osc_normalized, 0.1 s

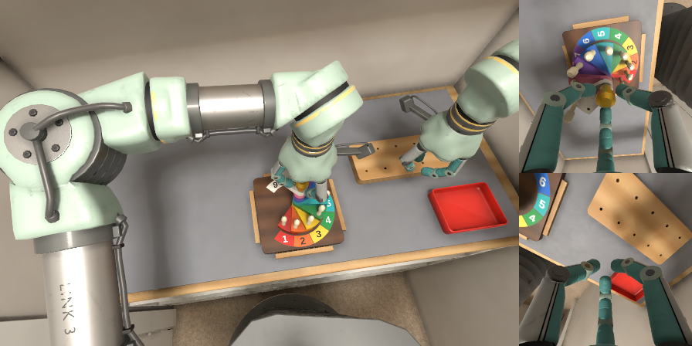R 512 -214 169, 0 0 -100, 26 -97 0, 18, tips 0 -17 147, 15 9 147, -15 8 146. L 457 32 192, 0 0 -100, -84 -54 0, 32, tips 0 24 146, 21 -12 147, -21 -12 147. Base. Camera 241 81 683, 43 7 -90, 5 -100 -5

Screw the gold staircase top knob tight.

[0.000, 0.000, 0.000, 0.000, 0.000, 0.000, 0.74, 0.000, 0.000, 0.000, 0.000, 0.000, 0.000, 0.000, 0.000, 0.000, -0.001, -0.002, -0.003, -0.001, 0.002, 0.313, 0.54, 0.000, 0.000, 0.000, 0.000, 0.000, 0.000, 0.000, 0.000, 0.000, 0.000, 0.000, 0.000]
